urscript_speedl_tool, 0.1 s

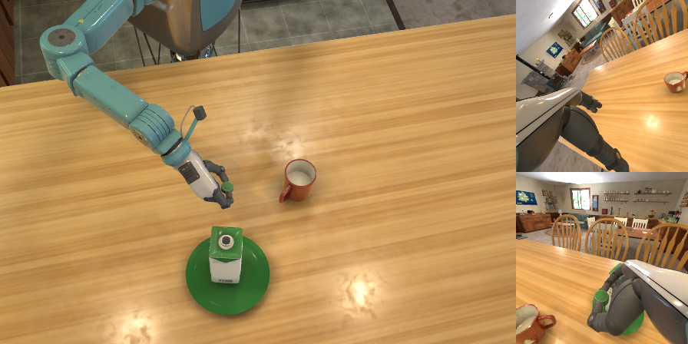R -10 1041 509, 59 79 17, 27 1 -96, 12, tips 18 27 107, 18 65 108, 6 45 63. L 187 849 959, 0 100 0, -85 0 53, 96, tips 15 12 123, 21 -106 124, 4 -106 125. Camera 1246, 4 88 47, 100 -5 0

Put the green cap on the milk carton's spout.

speedl(in_tool([-0.030, 0.192, -0.082, -0.21, -0.04, 0.36]), a=5) # right
rq_move(255) # right
set_thumb([0.007, 0.010, -0.010]) # right
set_index([0.009, 0.000, -0.010]) # right
set_middle([0.000, 0.000, 0.000]) # right
speedl(in_tool([0.000, 0.000, 0.000, 0.00, 0.00, 0.00]), a=5) # left
rq_move(0) # left
set_thumb([0.000, 0.000, 0.000]) # left
set_index([0.000, 0.000, 0.000]) # left
set_middle([0.000, 0.000, 0.000]) # left
